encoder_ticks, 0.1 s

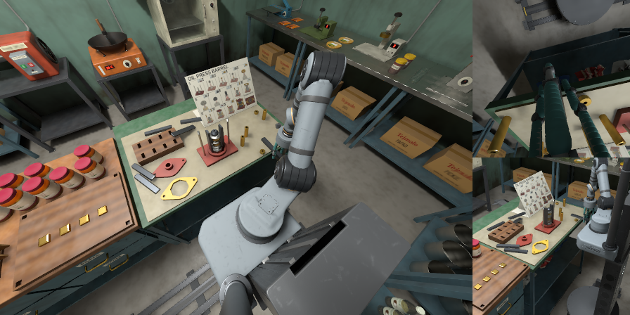R joints 78 -32 33 135 -5 13 103, 277 -351 9, 0 -1 -100, -48 88 -1, 49. Torso joints 726. Base. Camera -1 129 747, 46 -31 -83, -56 -83 0
2940,1685,2421,3586,1994,2199,3219,49,726,0,0,2048

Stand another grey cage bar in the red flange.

2940,1685,2421,3585,1994,2200,3219,29,726,0,0,2048
